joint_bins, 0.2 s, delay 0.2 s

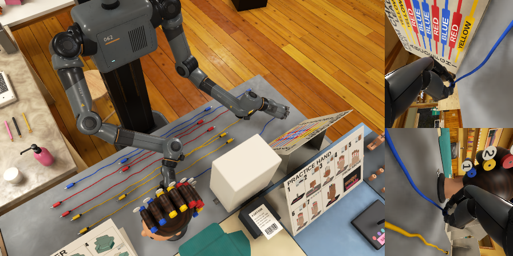R joints 43 22 -77 66 -10 -91 67, 622 -182 42, 6 -76 -64, 98 -9 20, 0, tips 14 35 122, 24 56 124, 6 44 71, -13 40 64. L joints 18 2 26 63 -69 -37 23, 594 536 54, -6 75 -65, -95 -25 -20, 0, tips 13 -36 122, 24 -56 124, 6 -44 71, -13 -40 63. Torso joints 711. Camera 1031 -274 1196, -45 29 -84, 56 83 -1

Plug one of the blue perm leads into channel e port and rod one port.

124 151 133 166 137 146 110 0 128 128 128 128 128 128 128 128 127 128 128 127 96 152 91 165 169 138 119 0 128 128 128 128 128 128 128 128 127 128 128 127 128
